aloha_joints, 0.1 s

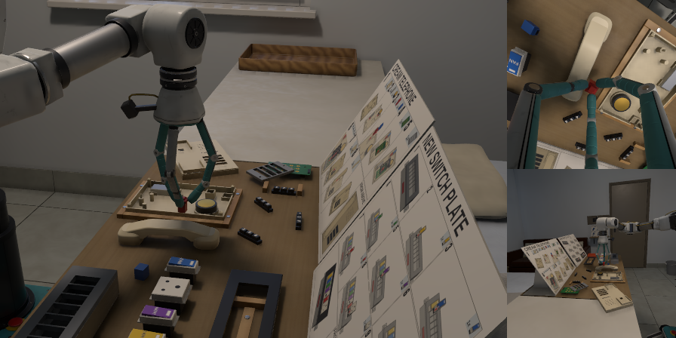R joints 85 49 -74 118 86 -100 -21, 559 -194 855, 0 0 -100, 3 100 0, 16, tips 0 -12 198, 13 7 199, -14 8 199. Torso joints 250. Camera 809 -1050 1295, -13 91 -40, 99 15 2
[1.492, 0.858, -1.286, 2.058, 1.502, -1.753, -0.364, 0.09, 0.000, -0.012, 0.198, 0.013, 0.007, 0.199, -0.014, 0.008, 0.199, 0.250]

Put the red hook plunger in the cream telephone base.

[1.514, 0.677, -1.316, 1.998, 1.488, -1.762, -0.259, 0.01, 0.000, -0.007, 0.197, 0.003, 0.003, 0.196, -0.004, 0.004, 0.196, 0.250]
